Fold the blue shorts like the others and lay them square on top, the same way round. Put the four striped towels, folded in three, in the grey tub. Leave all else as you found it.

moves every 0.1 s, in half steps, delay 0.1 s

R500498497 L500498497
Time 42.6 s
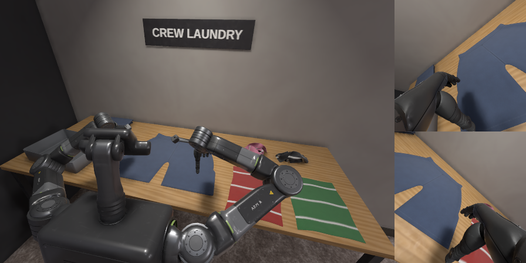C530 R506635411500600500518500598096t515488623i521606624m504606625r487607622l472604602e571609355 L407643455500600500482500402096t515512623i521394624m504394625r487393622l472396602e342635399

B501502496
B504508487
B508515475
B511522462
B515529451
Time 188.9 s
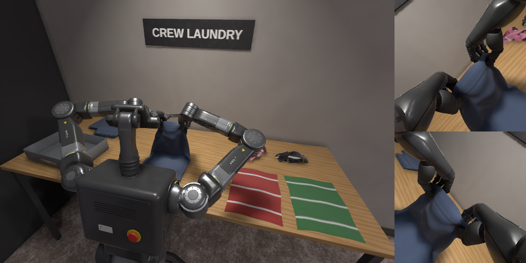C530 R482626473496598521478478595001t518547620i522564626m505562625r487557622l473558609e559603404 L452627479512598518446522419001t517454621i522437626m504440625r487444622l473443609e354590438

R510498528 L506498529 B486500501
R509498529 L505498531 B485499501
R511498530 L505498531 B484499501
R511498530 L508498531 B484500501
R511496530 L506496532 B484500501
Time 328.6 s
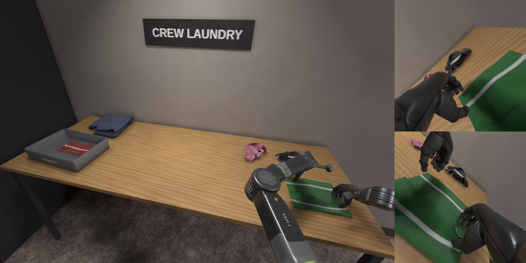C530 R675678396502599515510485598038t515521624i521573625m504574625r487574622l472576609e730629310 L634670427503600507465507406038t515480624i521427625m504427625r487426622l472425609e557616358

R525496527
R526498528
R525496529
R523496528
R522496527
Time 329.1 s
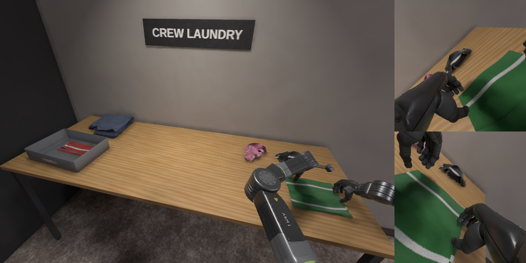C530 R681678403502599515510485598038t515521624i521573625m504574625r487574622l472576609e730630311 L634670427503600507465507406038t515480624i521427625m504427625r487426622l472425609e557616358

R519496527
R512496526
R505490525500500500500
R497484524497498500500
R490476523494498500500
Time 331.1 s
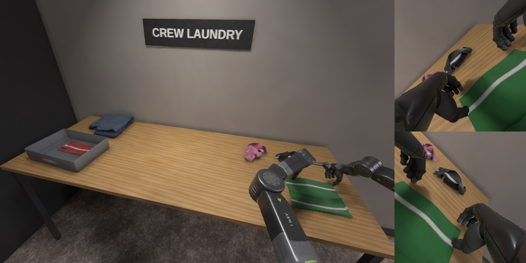C530 R681672423500600504507496600038t515521624i521573625m504574625r487574622l472576609e711626322 L635671432501600503466504406038t515480624i521427625m504427625r487426622l472425609e562618358

R500522516 L503522518
R502524507 L502524507
R500524500 L500524500
R500522497 L500522497e507510501
R501520496 L500520497500500500500e508508499
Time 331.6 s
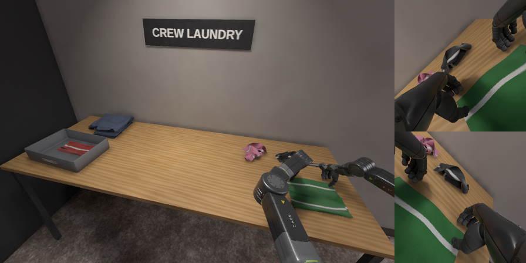C530 R681678426500600502506498600038t515521624i521573625m504574625r487574622l472576609e704629325 L635678436501600502466502406038t515480624i521427625m504427625r487426622l472425609e567622359

R501514496 L500514497
R501506496 L500508497
hold
R501504498
Lt501501500
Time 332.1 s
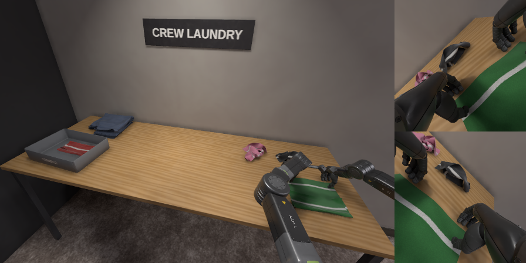C530 R681680426500600502506498600037t515521624i521573625m504574625r487574622l472576609e704630325 L635680435501600502466502406038t514479624i521427625m504427625r487426622l472425609e568623359

Rt500498500
Lt502501501
Rt500498501
Rt500500501i500499500r500496500l500496500 Lt501500500m500501500r500504500l500503500
R500504494t500507499i500496499m500498499r500495500l500495500 L497504495t501495499i500503499m501502499r500507500l500506500
Rt500504500i500496500m500496500r500497500l500497500 L498504493t502487497i500507499m501504499
R501504493t501508499i500496500m500498500r500497500l500498500 L498504493t503478495i499511498m500506499
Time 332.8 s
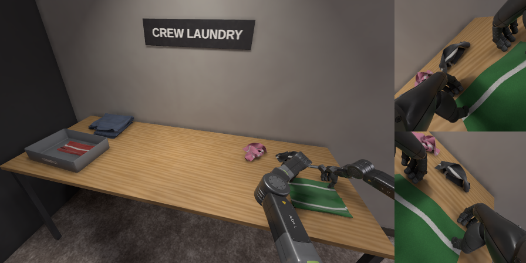C530 R681680426500600502506498600036t515522624i521572625m504573625r487571622l472572609e704630325 L635680435501600501466502406036t514478624i521427625m504428625r487430622l472428609e568623359

R501504493t500500501i500500501l500498500 L498504493t502479495i499510498m500506499l500502500
R501504493t500500501i500499500m500499500r500498500 L497500495t503475490i499514496m500509497r500503500l500503500
R501504493t501508498i500496499m500497499r500497500l500496500 L495500493t502483493i500512497m500509498r500504500l500504500
R501504490t500501500i500497500m500499500l500498500 L497498492t501491497r500505500l500505500
R501504490t500503500i500496500m500496500r500496500l500496500 Li500509498m500505500r500505500l500505500
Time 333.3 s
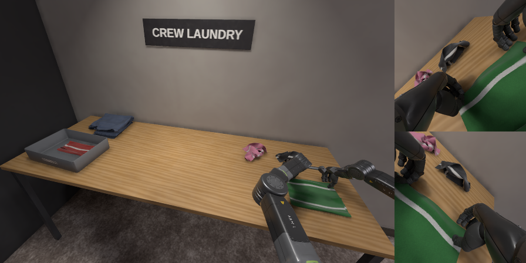C530 R681680425500600502506498600027t515527624i521568625m504570625r487567622l472569609e706630325 L635681434501600502466502406000t517450616i520440623m504439622r488435622l472433609e566623359

R499502492i500497501 L498498493t500497500r500505500l501505500
R499502492t500500501i500496500m500496500r500496500l501496500 L498498493t500496499i500508498m500504500r500504500l501504500
R499502492t500501501i500496500m500496500 L497500492t500497499i500507498m500503500r500504500l500504500
R499502492t500501501i500494500m500496501r500496500l500496500 L498500493t501495498i500507498m500503500
R499502492t500501501m500496501 L498500493t501496499m500502500r500503500l500503500
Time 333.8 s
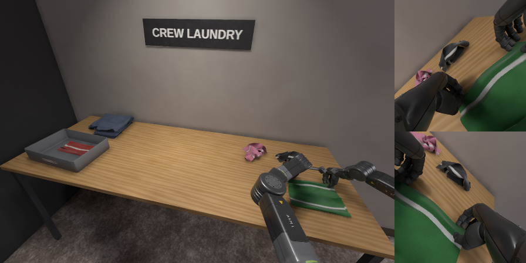C530 R681680424500600502506498600016t515533623i521563626m504565625r487562622l473564609e708630324 L634681433501600502466502406000t516451618i521443623m504444623r487442622l473440609e564623359

R501502490t500502501i500495500m500495500r500496500l500496500 L498500493t502490495i499511496m500504499
Rt500502501m500494500 L498500493t502489495i499512496
R501502493t501509497i500492497m500496498r500494500l500494500 L498500493t502490496r500502500l500501500
Rt502520492i499485495m500493497r500494500l500494500 Lt502492497i499511496l500502500
R501502496t502519492r500495500l500495500 Lt501494498i499511497m500502500
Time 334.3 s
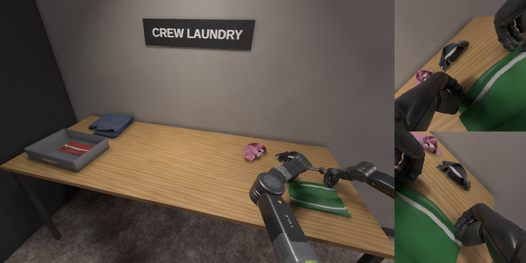C530 R681680422500600502506498600003t515539624i521556625m504558625r487556622l472558609e709630323 L634680432501600502466502406000t516449618i521443624m504446623r487445622l473443609e563622359

Rt501512495i499490497m500497499 Lt499514506i500499501m500496503r500497499l500498500
Rt503517492i499486494m501496499 Lt500505503i500502499m500498501r500500499l500500499
R501500496t504521488i499483492m501494498r500499500l500499500 Lt500510505i500501501m500499502r500503500l500503500
Rt504522488 Lt500501502i500503501m500504501l500505500
Ri499482492r500499500l500499500 L498500496r500505500l500505500
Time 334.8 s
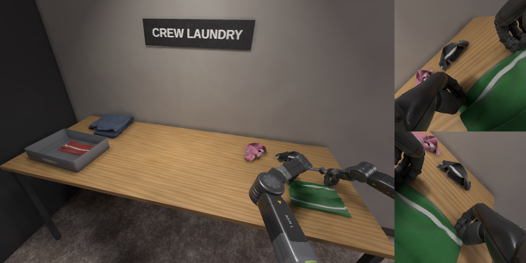C530 R681680422500600502506498600000t515548621i520553625m505553623r487551622l472553609e709630323 L634680432501600502466502406000t515457623i521444625m504444625r487446621l472445609e563622359

Rt507523488m500495498r500498500l500499500 Lt500497501i500505500m500506500r500505500l500505500
Rl500499500 Lt500496500i500506499m500506499
Rm500493497l500498500 Lt500496500i500507499
Rr500499500 Lt501490496i499508497m501503498
Lt502477490i498515494m501507497
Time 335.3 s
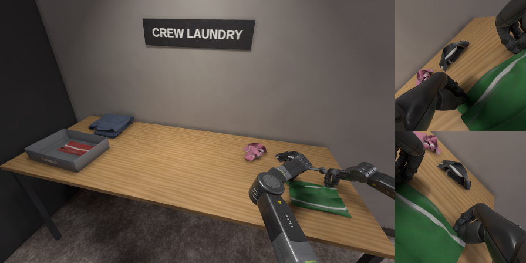C530 R681681422500600502506498600000t515553619i524547623m504553624r487549622l472551609e710630323 L634680431501600502466502406000t515457625i522447626m504451626r487453622l472451609e563622359

Lt504465481i497520490m501509495
Lt505464481i498520490m501509495
hold
Lt505468482
hold
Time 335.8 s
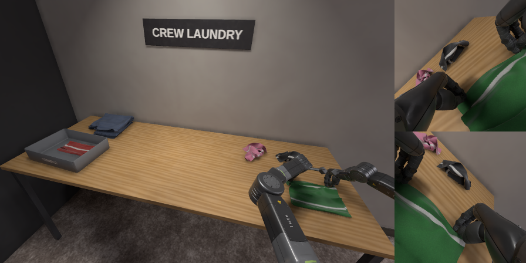C530 R681681422500600502506498600000t515553619i524547623m504553624r487549622l472550609e710630323 L634680431501600502466502406000t516453624i522448626m507453625r487453622l472452609e563622359

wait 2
R498496496 L500502497
R499494492 L500498494
R499490489503500500500 L499494489503500500500
R500486484506500500500 L500488484506500500500
R500480479507500498500 L499482480507500498500
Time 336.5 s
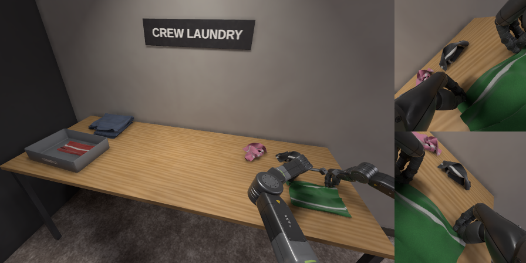C530 R681680421500600502506498600000t515553619i524547623m504553624r487549622l472550609e711630322 L634680430501600502466502406000t516453624i522447626m507453625r487453622l472452609e562622359

R498478475507500501500 L498476477508500497500
R497478473507500501500 L498476475508500497500
R497478473508500499500 L498478475507500498500
R497476473508500499500 L497478473507500498500t500491496i499509497m497500499r500496500l500498500e483482496
R497478473507500501500 L497478473505500497500t499494496i499507497m496499499l500496500
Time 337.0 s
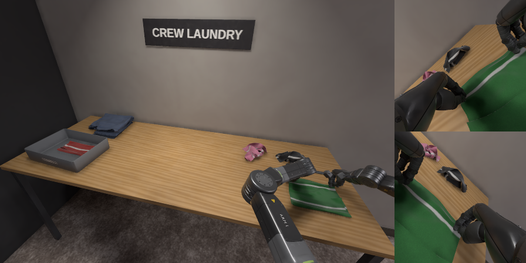C530 R680674415501599510506490599000t515553619i524547623m504553624r487549622l472550609e719627318 L633675425503599510466510406000t516453624i522447626m507453625r487453622l472452609e555619357

R497478473506500500500 L495478475505500497500t499499498i499505498m496498500
R495478472506500500500t503512494i496491496m500495498r500502500l501503500 L494476473507500498500t499500499i499504499m498498501
R494478473507500498500t502504498i497495499m500497499 L494478473507500498500t500500499i500503499
R494478473508500499500t501496501i497499500m500499500l500502500 L495476472507500498500
R495480475t500491503i499501501m500501501 L495480475505500497500t500499499i500502499
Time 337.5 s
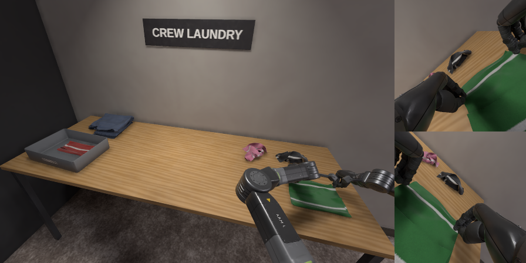C530 R679669409502599517506483598000t514551620i523549625m504553624r487550622l473553609e726625314 L632669418506599516467517407000t514457623i522449626m503450625r487449622l472448609e549615356

R497482476504500501500m500501501 L496482478504500498500t500498499
R497486482504500501500t500493502i500500501 L496486483503500500500
R498490487 L498490487503500500500t501497499m501500500
R498492493 L499492492
Ri501501500 L500496494m501501500
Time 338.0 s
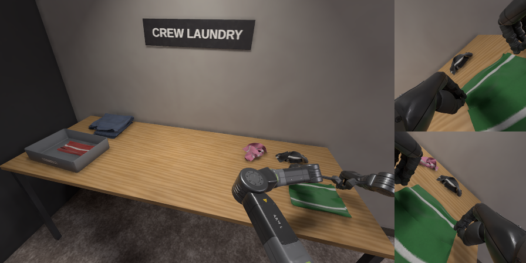C530 R678666404501598520507480598000t512546621i522549625m504554625r487551622l472553609e729624311 L631666414507598520467521408000t513458623i522451625m503450626r487449622l472448609e545613354

Rt501496501
R500498497501500498500 Lm500501499
Ri501504501m500499500
hold
Lm500501500
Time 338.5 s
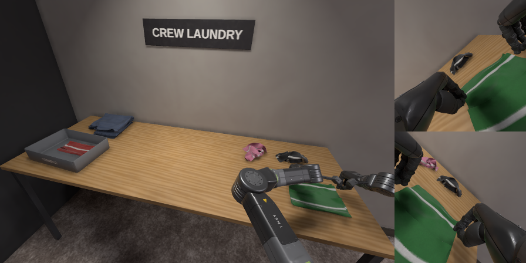C530 R678665404502598521506479598000t511544621i523547624m504554626r487551622l472553609e729624311 L631666414507598519467521408000t513458623i522451625m504450625r487449622l472448609e545613354

R500498503499500502500 L502498504
R502498510497500500500i502505502 L504498511497502500500i501497501
R501498517494500500500t501495501i502507502r500502500l500502500 L505498518496502502500t500500499i501496501m500499500r500498500l500498500
R504498522494502500500t501492502i502508503m500502500r500505500l500505500 L506498524495502503500t500503500i501495501m500498500l500497500
R505498528493502502500t500489501i500512502m500506500r500507500l501506500 L508498528493502502500t500510500i501489501m500489501r500492500l500492500e530496508
R505500531492502501500t500494501i500509501m500504500l500505500 L509498532492500503500t500505501i501494501m500496500r500497500l500496500
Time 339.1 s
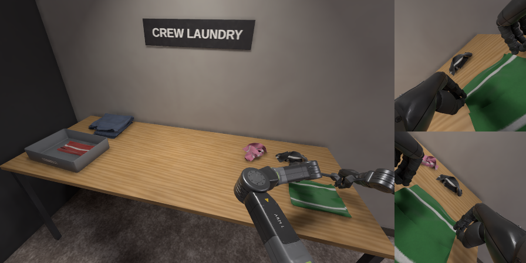C530 R679666408501598517507483598000t512540622i524551626m504554625r487552622l472555609e727623313 L632666418506598517466518408000t513459623i522450626m504449626r487448622l472446609e548614355

R504500532492500501500t501493501i499512501m500506500r500508500l500507500 L509500532492500503500t501507501i500491500m500493500r500493500l500494500
R505502531492502501500t501497501i499504499r500505500 L508502531493502502500t501503500i499496499m500498499r500497500
R505504528493502499500t501495501i499505499m500506500r500507500l500507500 L506504529495502503500t501507500i499491499m500492499r500492500l500493500
R505504525494502500500t501498501i499500499m500503500r500503500l500503500 L506504527495502503500t500502500i499498500m500498500r500498500l500497500
R504506522494500500500t501495501i499505500m500505500r500506500l500506500 L507506522495500503500t500506500i499494500m500493500r500493500l500493500
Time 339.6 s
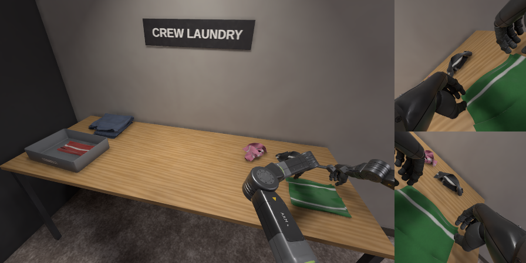C530 R680667416501600509508491599018t513531623i523564626m504562625r487562622l472564609e718623318 L634667426503600509464510407015t514468624i522438626m503440625r487439622l472437609e556614357

R504506520494500500500t501498501i499502500m500502500r500502500l500503500 L507506519494500500500t500503500i499497499m501496500r500496500l500496500
R501508517496502499500t501495500i499505499m500506500r500506500l500506500 L507506517t500507500i499494499m501493500r500492500l501493500
R501508514497502500500t501499500i499501499m500502500r500501500l500501500 L504508517497500500500t501502501i500498500m500498500r500498500l500497500
R502510510497500500500t501494500i499505499m500506500r500506500l500506500 L504510514497502503500t501505501i500495500m500494500r500494500l500494500
R503510508497500500500t500498500i500502500m500502500r500502500l500502500 L502510510t501502500i500497500m500497500r500497500l500497500
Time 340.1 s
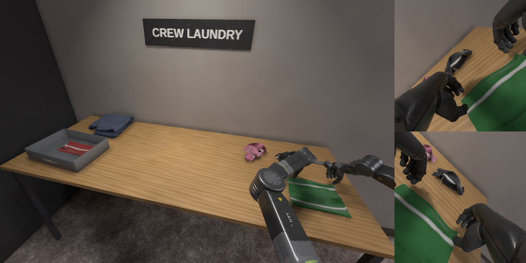C530 R681669422501600504509496599029t515525624i521569625m504569625r487569622l472571609e711624322 L636669432502600504464505407029t514476624i521431625m504432625r487431622l473429610e563617358

R502512507t500493500i500506500m500506500r500506500l500506500 L502512507499500502500t500506500i500494500m500494500r500494500l500494500
R500512506t500498500i500502500m500502500r500502500l500502500 L502512504t500502500i500499500m500499500r500499500l500498500
R502518501t500495500i500505500m500505500r500505500l500505500 L502518501t500504500i500496500m500496500r500496500l500496500
R500524497500500500500i500503500 L500522500500500500500
R500530497 L500530497e507512501
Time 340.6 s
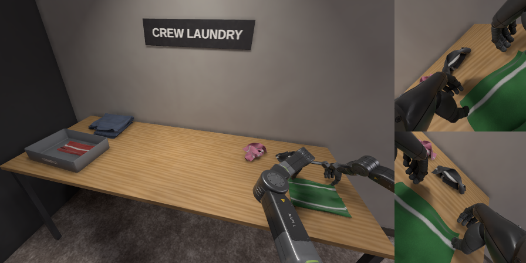C530 R681673424500600503509497600039t515520624i521574625m504574625r487575622l472577609e708626324 L636673434501600503463503407039t515480624i521426625m504426625r487426622l472423610e566620359

R500530497 L500530497
R500526497 L500524497t500501500
R500518497 L500518497
L500508497
R501506496
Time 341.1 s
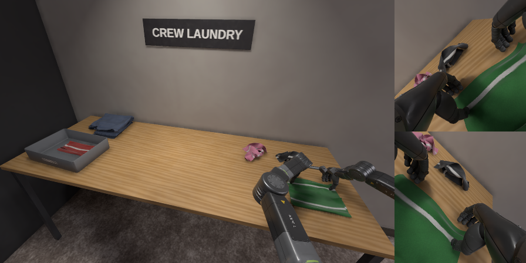C530 R681680424500600503509497600045t515517624i521576625m503577626r487577622l472579609e708630324 L636680434501600503463503407044t515483624i521424625m504424625r487423622l472422610e566622359

L500506497
hold
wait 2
Rt500501501i500498500m501497500r500497500l500498500 Lt501499501i500502500m500502500r500502500l500501500
Rt500504500m501498500r500494500l500494500 L498506496t501496500m500501500r500506500l500506500
R500504494t500502500m500498500r500497500l500499500 Lt501490498i500505499m500503499
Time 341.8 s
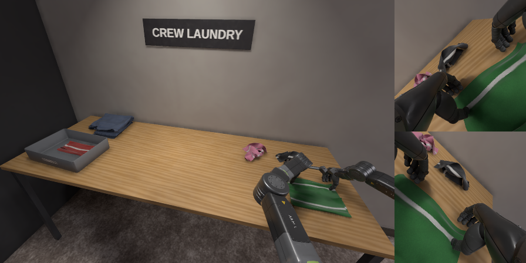C530 R681680424500600503509497600043t515518624i521576625m504576625r487577622l472579609e708630324 L636680434501600502463503407043t515482624i521424625m504424625r487423622l472422610e567623359

R499506492t500504500i500498500m500499500r500495499l500495500 L498506493t502481496i500510498m500505499r500505500l500505500
R501506493t501511498i500494499m500497499l500496500 L498504493t502481496i500510498m500506499r500503500
R501504493t501503500i500496500m500495500r500498500l500497500 L498502493t503475492i499514497m500508498r500503500l500503500
R501504493t501505500i500497500m500498500r500497500l500497500 L497500495t502480493i499512497m500509498r500504500l500504500
R501504493t502516497i500492499m500495499r500497500l500497500 L497500492t501488496r500505500l500505500
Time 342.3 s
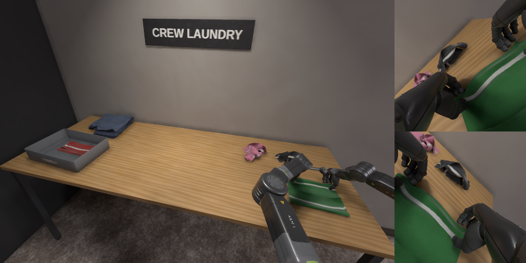C530 R681680422500600502509498600031t515525623i521570625m504572625r487570621l472572609e709630323 L636681433501600503463503407011t517460620i521437623m504431624r487431622l472429610e566623359

R501504490t503529490i499484496m500492497r500496500l500496500 L497498492t500496500i500506499m500505500r500506500l500506500
R499504492t503530488i499483495m500490497r500496500l501496500 L498498493t500498500r500505500l500505500
R499500492t502520491i499487496m500491498r500495500l501495500 L498500493t500499500i500506499m500503500r500504500l500504500
R499498492t502512495i500490497r500495500l500495500 L497500492t499499500i500506499m500503500r500503500l500504500
R499498492t502513494i500488496m500495499r500495500l500495500 L497500492t500497500i500507499m500504500r500503500
